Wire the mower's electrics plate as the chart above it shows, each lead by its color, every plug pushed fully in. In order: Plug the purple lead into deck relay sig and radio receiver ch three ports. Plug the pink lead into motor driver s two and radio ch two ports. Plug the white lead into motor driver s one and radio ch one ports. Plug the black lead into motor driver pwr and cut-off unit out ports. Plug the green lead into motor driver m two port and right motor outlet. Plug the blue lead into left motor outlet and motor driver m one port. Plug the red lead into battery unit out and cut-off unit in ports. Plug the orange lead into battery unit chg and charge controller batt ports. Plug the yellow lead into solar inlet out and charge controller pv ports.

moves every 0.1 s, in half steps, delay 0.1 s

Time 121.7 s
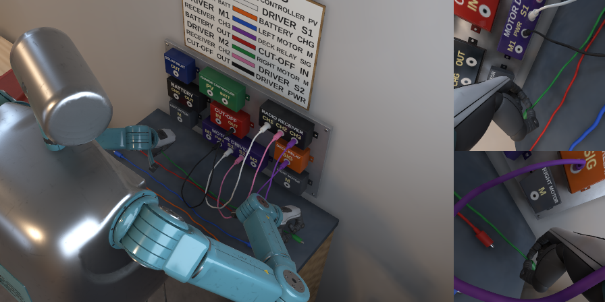C548 R549815457530593480567494574000t518536606i519553608m506543568e531749378 L450814536477593530425503434000t518464606i519446608m506457568e370764502

R422476419513444504500 L438472397497552503500e404456512
R438472429510448503500t500503499 L476470409497552503500
R461468442508456502500i500497499 L521470425497550503500t500497499i500503499m500499499
R496454459503466503500m500501499 L565468439499550504500
R527440473497472503500t501504498i501496498m500501498 L592464445499548504500m500499498
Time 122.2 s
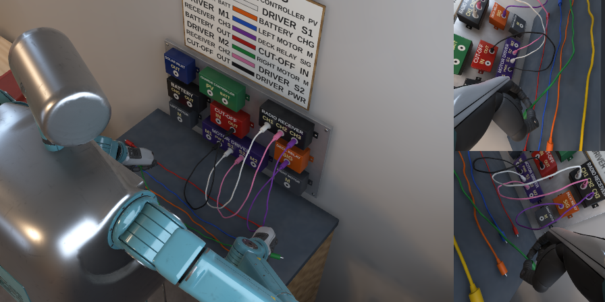C548 R532807438531595505526487596000t517536606i519553608m506543568e534731351 L442806511492593536403501475000t517464606i519446608m506456567e351757504

R550424486495474503500m500501498 L599460445497546501500m500500499
R556416494493476502500m500500498 L593460443497544501500m500500501
R549414505495476503500t500503499i500498499 L585462443497542501500
R540416512497476503500m500500501 L576464444497538501500
R534418519499474504500m500500502 L572464445497538501500
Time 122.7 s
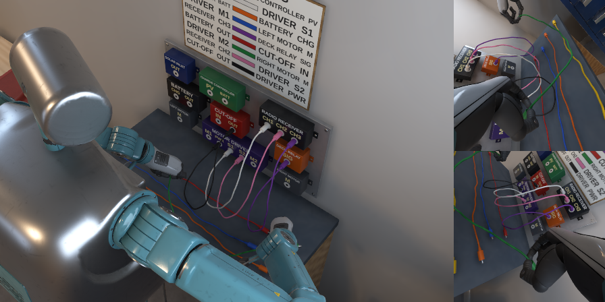C548 R543787435527596508502491600000t518536606i519553608m506544565e535709343 L467796496505593536401498517000t517464606i519447608m506456567e374760509

R525420527502470507500 L570466444497538501500
R517424534504466508500 L573470447496538499500
R512428543508462509500 L577480453496538499500
R509436551510460507500i501497498 L576494471496534499500
R511450554514458509500t501504498 L569514500496524499500
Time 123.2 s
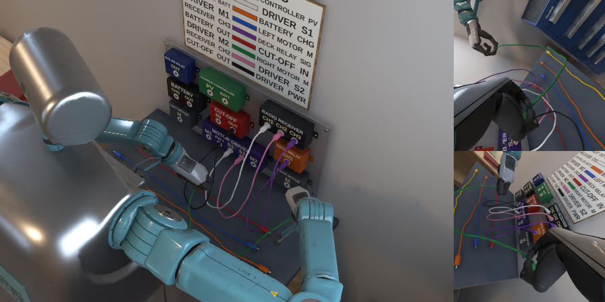C548 R549766443519597517475488596000t517536607i519553608m506544567e536706344 L487788482516594530414499550000t517464606i519447608m506456567e396756510

R511464554516456509500i501496498m500500499 L558530528499512497500
R512476550519458508500m500500498 L552540548499504497500t501496498
R515488546519458506500 L548544555i501504498m500500499
R522496544519458506500 L547544557m500500498
R525502541519460506500m500500499e517538581 L546542554
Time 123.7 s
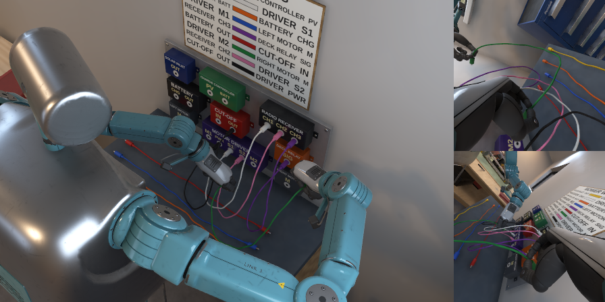C548 R552757458502594535442472577000t518536606i519553608m506544566e542716358 L503796489520594526420500560000t518464606i519447608m506456567e407752510

R527506535518462503500 L544536553m500500498
R523508528516466501500 L538528547
R517508520512474502500 L532518539
R511506512506484500500 L523510528
R506502506503494499500t500503499i500497499 L514504517t500497499i500503499
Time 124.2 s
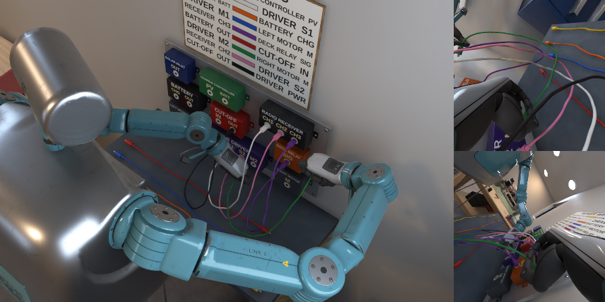C548 R557758467484587547422460548000t518536606i519553608m506544565e544724379 L514805502520595526420500560000t518464606i519447608m506456565e416749507

Ri500498499m500500501 L508500509i500502499m500500502
Rm500500502 L505498506
Lm500500503
Rm500500502
hold
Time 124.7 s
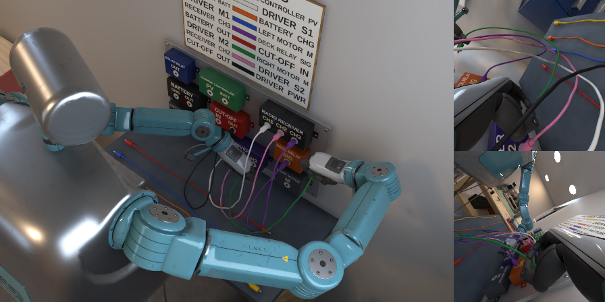C548 R557758468483586547421459546000t517536607i519553608m506544566e544725381 L516805505520594526420500560000t517464607i519446608m507456567e419747506

hold
R500502500
R492512504501498503500
R484524510501498504500
R471544514503498505500
R460560513502498507500
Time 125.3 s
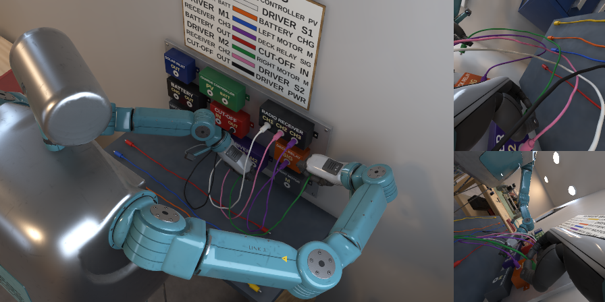C548 R555762469481586548421458545000t517536607i519553608m506544567e544726382 L516805505520594526420500560000t517464607i519446608m507456568e419747506

R457568510504498508500
R464568510505500506500
R481564513e490526514
R499558516502502501500e492518527
R509546513
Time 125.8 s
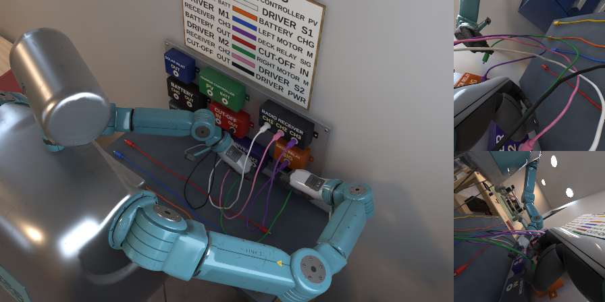C548 R547779472477583550423453543000t517536607i519553608m506544567e540735384 L516805505520594526420500560000t517464607i519446608m507456568e419748507

R508532509
R505516506
R503506503
hold
hold
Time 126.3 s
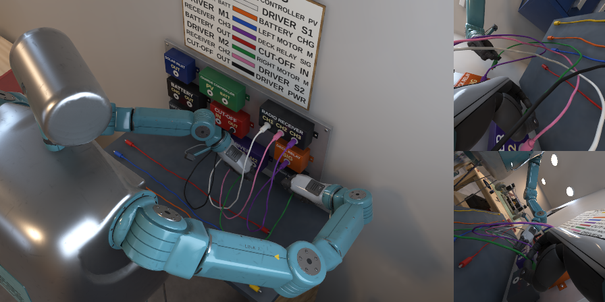C548 R548785474477583551423452543000t517536607i519553608m506544567e539738389 L516805505520594526420500560000t517464607i519446608m507456568e419748507

hold
L504500501499502502500
L506498502497504501500
L509498505497506501500
L508498507497506503500
L508498507
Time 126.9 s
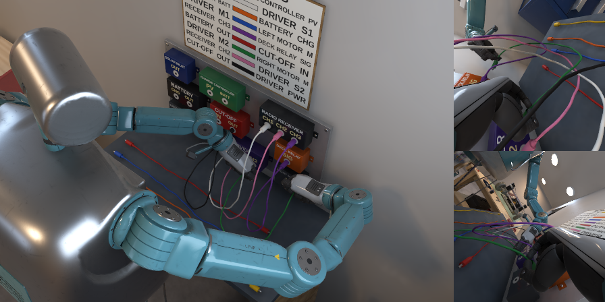C548 R548785474477583550423452543000t517536607i519553608m506544567e539738389 L517805506520595524421500562000t517464607i519446608m507456568e421746506

L508498507500502500500
L508500509
L505500510
L505498510
L505498512
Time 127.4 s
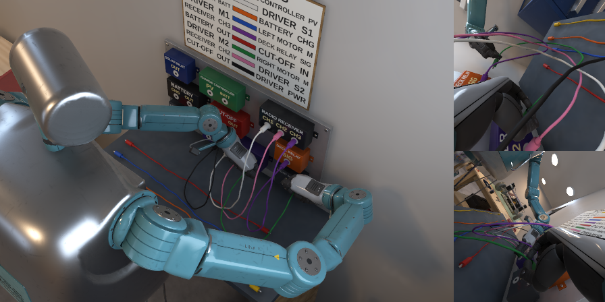C548 R548785474477583551423453543000t517536607i519553608m506544567e539738389 L519805507519595523423500564000t518464607i519446608m507456568e424744505

Li501503499
Lt500496498i501504498
Lm500500499
L505498510m500500498
hold
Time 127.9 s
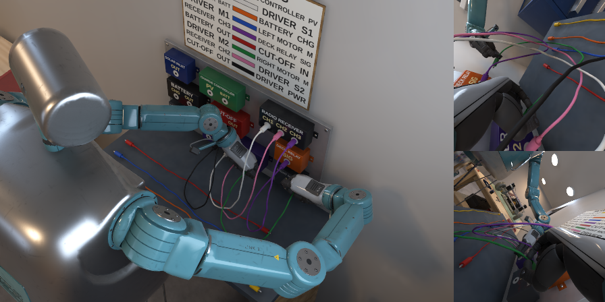C548 R548785474477583551423453543000t517536607i519553608m506544567e539738389 L519805507519595523423500564000t519464606i520447608m507456568e424744504

Lm500500498
hold
L503500511
L504500514
L503500516
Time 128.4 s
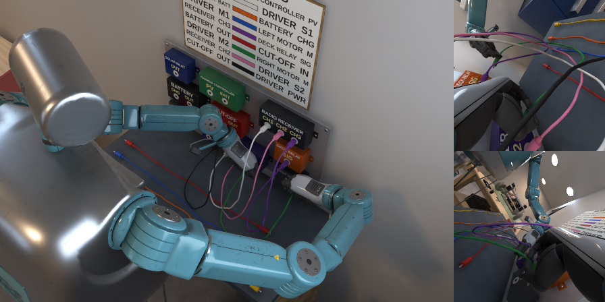C548 R548785474477583551423452543000t517536607i519553608m506544567e539738389 L519805507519595523423500564000t519463606i520447608m507456565e425744504

L503500516
hold
hold
hold
L502498513
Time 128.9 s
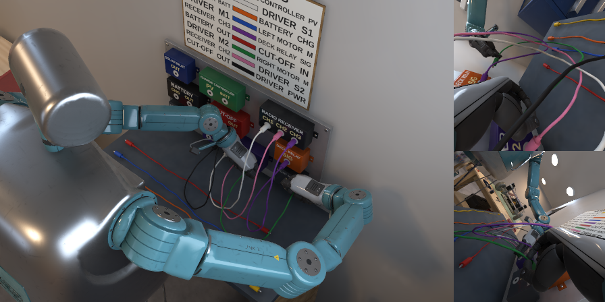C548 R548785474477583551423452543000t517536607i519553608m506544567e539738389 L519805507519595523423500564000t519464606i520447608m507456565e425744504

L501498509
L501500504
L498500499
L495500496497500497500
L492500493492500491500
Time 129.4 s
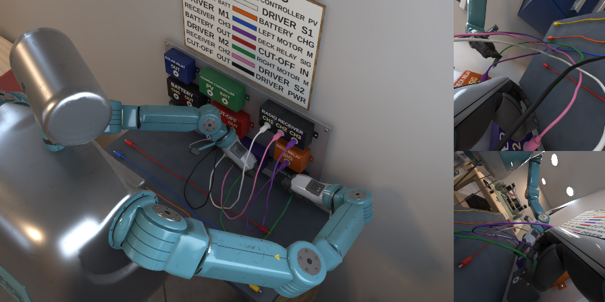C548 R548785474477583550423452543000t517536607i519553608m506544567e539738389 L519805507520595523423501564000t518463606i519447608m507456565e424745505

L490500491490500491500t500497499i500503499
L491500495492500491500m500500501
L497500497494500494500m500500502
R500500500 L498500499497500497500
Lm500500502
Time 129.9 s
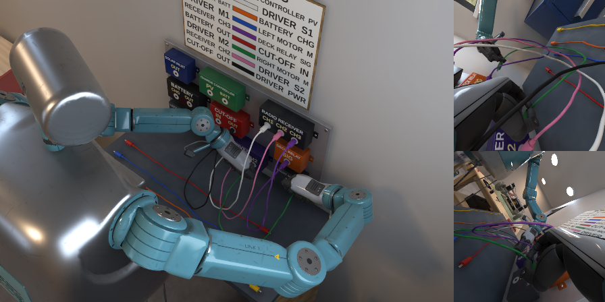C548 R548785474477583550423452543000t517536607i519553608m506544567e539738389 L517805506527595517423510563000t518464607i519446608m507456566e419748506

hold
hold
L502502501500498500500
L505500504500496500500
L506500506
L508500509500498500500
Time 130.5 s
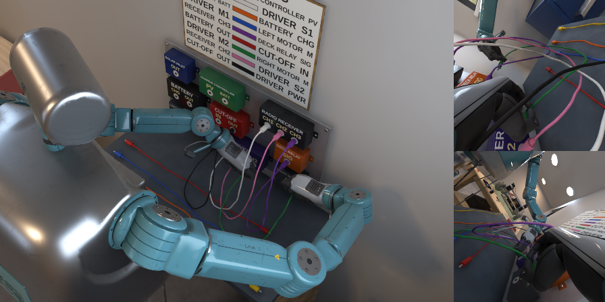C548 R548785474477583550423452543000t517536607i519553608m506544567e539738389 L518805506527595517422511562000t518464607i519446608m507456567e419748506

L507500511
L507498513
L505498510
L505500510
L505500510
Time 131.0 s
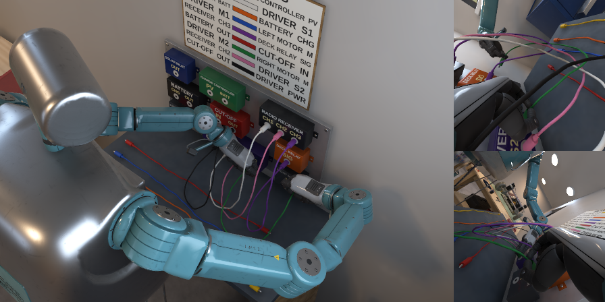C548 R548785474477583551423453543000t517536607i519553608m506544567e539738389 L519805508526595517422511562000t518464607i519447608m507456567e421747505

hold
Li501504498m500500499
Lt500496498
Lm500500498
hold
L503500509503498499500
